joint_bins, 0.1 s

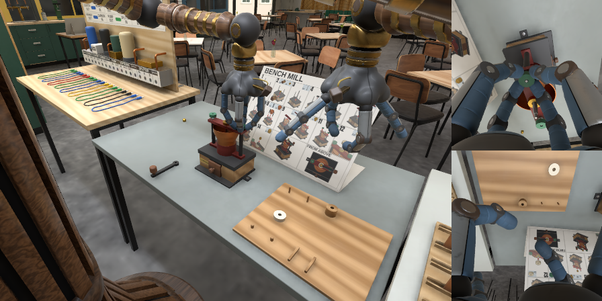R joints 80 76 -98 129 74 -93 5, 499 -370 1048, 0 0 -100, 71 71 0, 46, tips 0 -33 163, 146 0 158, 0 33 163, -146 0 158. L joints 21 73 -100 112 70 -88 122, 519 -55 987, 0 1 -100, -87 -49 -1, 20, tips 0 19 179, 20 0 179, 0 -20 179, -20 0 179. Torso joints 461. Base. Camera -72 -517 1343, 64 57 -52, 67 -74 0

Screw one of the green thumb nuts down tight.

128 128 128 128 128 128 128 60 128 128 128 128 128 128 128 128 128 128 128 128 127 131 125 128 129 131 92 7 128 128 128 128 128 128 128 128 128 128 128 128 128 128 128 128
